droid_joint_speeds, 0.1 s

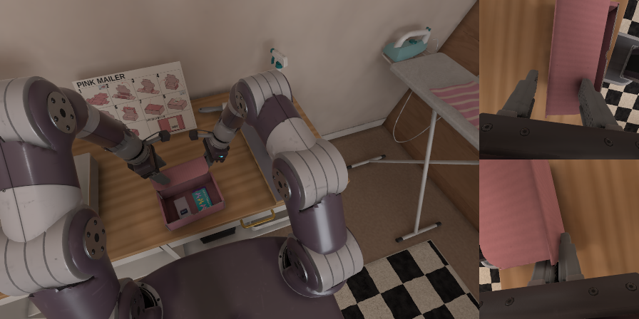R joints -8 40 29 80 49 39 52, 496 -20 963, -5 48 -88, 100 9 -1, 8. L joints -2 31 10 111 32 29 70, 462 116 1029, 3 -26 -97, -100 -9 -1, 56. Torso joints 811. Base. Camera 41 -19 1678, 52 -15 -84, -27 -96 1

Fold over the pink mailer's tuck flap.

[0.00, 0.00, 0.00, 0.00, 0.00, 0.00, 0.00, 1.00, 0.00, 0.00, 0.00, 0.00, 0.00, 0.00, 0.00, 0.41, 0.000, 0.000, 0.000, 0.00]
